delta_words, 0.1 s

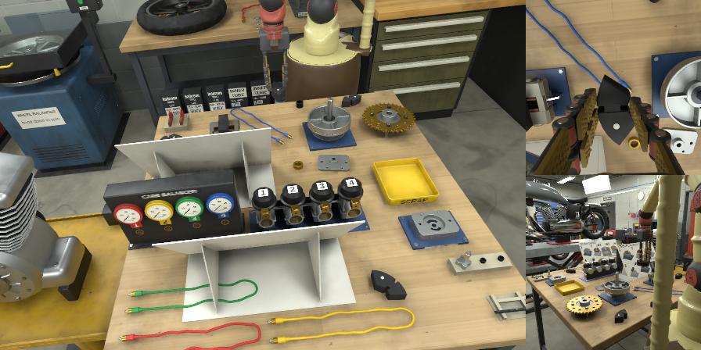R 1 593 1077, 0 100 -1, 100 0 4, 40. Base. Camera 810, -5 69 72, 100 8 0

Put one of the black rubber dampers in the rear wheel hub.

R right 52 near 16 ccw 1 tipright 1 close 9
